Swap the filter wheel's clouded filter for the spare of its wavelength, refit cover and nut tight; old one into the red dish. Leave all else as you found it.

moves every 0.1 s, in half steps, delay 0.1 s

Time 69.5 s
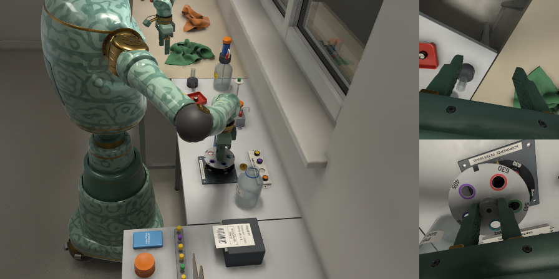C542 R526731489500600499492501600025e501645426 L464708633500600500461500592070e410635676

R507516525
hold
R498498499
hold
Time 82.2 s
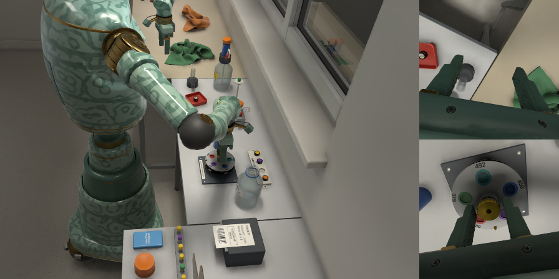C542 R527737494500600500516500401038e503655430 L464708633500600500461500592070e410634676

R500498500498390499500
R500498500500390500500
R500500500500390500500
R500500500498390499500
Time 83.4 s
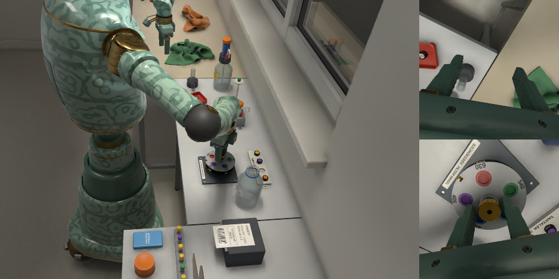C542 R527737493501600500536500593038e507650432 L464708633500600500461500592070e410635676

R497500500499388502500
R500498500498398499500e507486504
R500498500498438499500
R500498500500478500500
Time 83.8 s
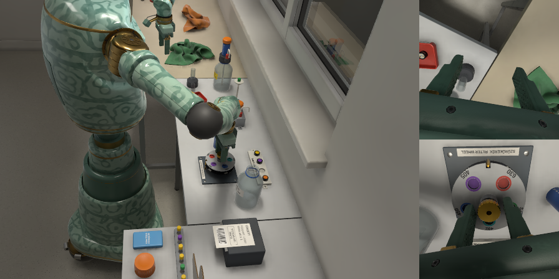C542 R527737494500600500457500590038e508648433 L464708633500600500461500592070e410635676

hold
R498500499500500500462
hold
hold
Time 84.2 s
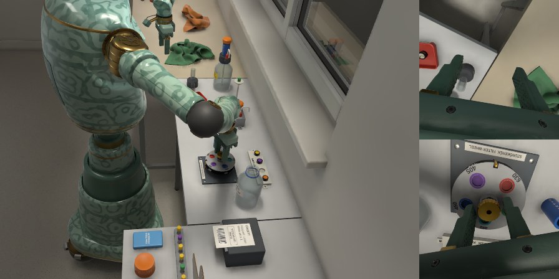C542 R527737494500600500448500585030e508647433 L464708633500600500461500592070e410635676

hold
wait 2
R500500500500546500500
R500500500502594501500
R500500500502610501500
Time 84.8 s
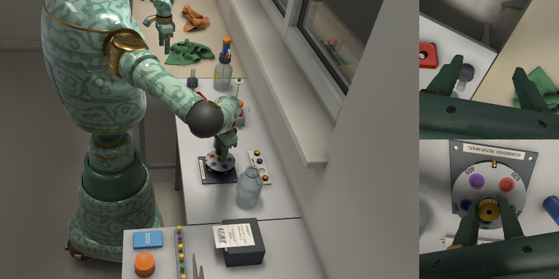C542 R527737493500600500460500592028e508647433 L464708633500600500461500592070e410635676

R500500500502610501500
R500500500502610501500
R498500499503610500500
R498500499503610500500
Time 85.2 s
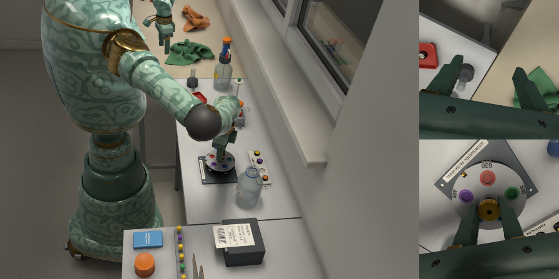C542 R527737494500600499541501591028e507650432 L464708633500600500461500592070e410635676

R498500499503610500500
R498500499503610500500e497500497
R498500499503610500500
R498500499502610501500
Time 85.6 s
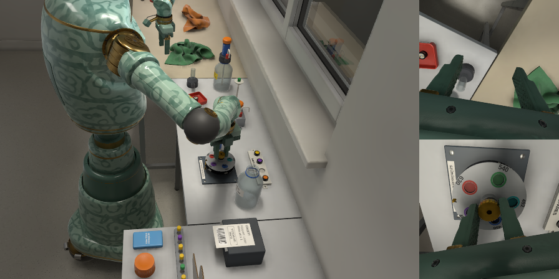C542 R527737494500600500591500541028e506651432 L464708633500600500461500592070e410635676

R498500499500610500500
R498500499500610500500
R498500499502610501500
R498500499502610501500
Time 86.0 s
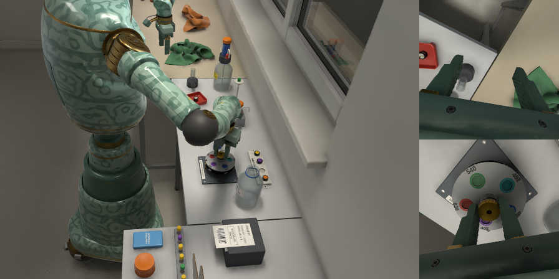C542 R527737494500600500587500451028e505653431 L464708633500600500461500592070e410635676

R498500499502610501500
R498500499502610501500
R498500499503610500500
R498500499503610500500
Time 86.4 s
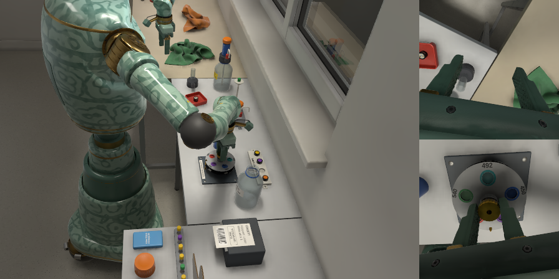C542 R527737494500600499522499402028e504656431 L464708633500600500461500592070e410635676

R498500499502610501500e497502497
R498500499502610501500
R497500500503610500500
R497500500503610500500
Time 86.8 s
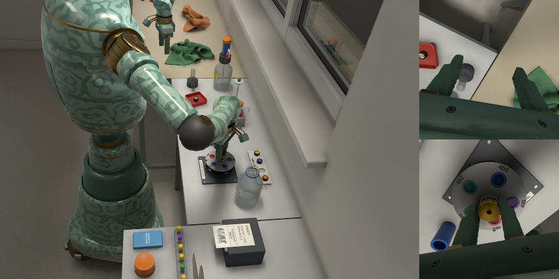C542 R527738494500600499442499418028e503657430 L464708633500600500461500592070e410635676

R497500500503610500500
R498500499503610500500
R498500499503602500510
R498500499502564501500
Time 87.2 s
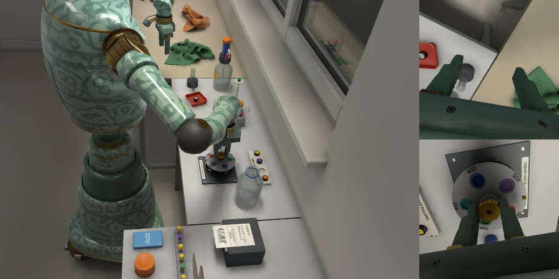C542 R527738494500600500401500488028e501659430 L464708633500600500461500592070e410635676

R500500500500522500500
hold
R499498502501492498500
R497498500501454498500
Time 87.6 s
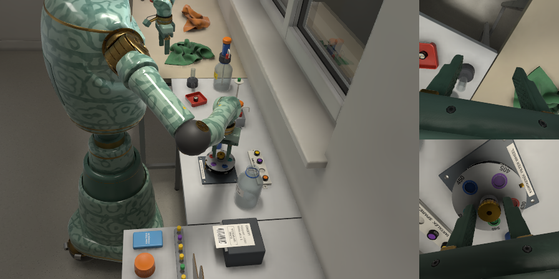C542 R527738493500600500401500516038e501660430 L464708633500600500461500592070e410635676

R498500499500412500500
R500500500498392499500e510486504
R500500500498390499500
R500498500498390499500
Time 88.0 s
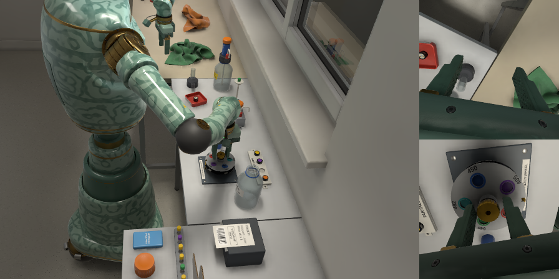C542 R527738493500600500407500462038e502658430 L464708633500600500461500592070e410635676

R500498500500390500500
R500498500500390500500
R500500500498390499500
R500500500498390499500
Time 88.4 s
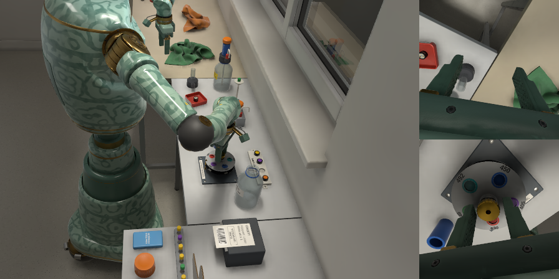C542 R527738493500600501466500406038e503656430 L464708633500600500461500592070e410635676

R499500502498390499500
R500498500498390499500e507486504
R500498500498390499500
R500498500500390500500
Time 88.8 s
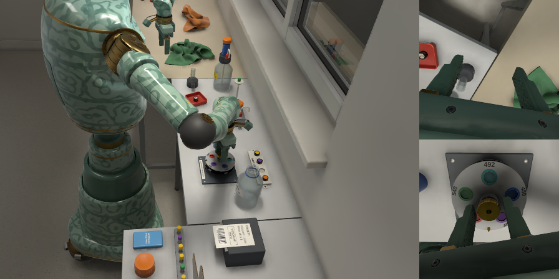C542 R527738494500600500547500412038e504655431 L464708633500600500461500592070e410635676

R499500502499390502500
R498500499498390499500
R500500500498390499500
R498498499498390499500
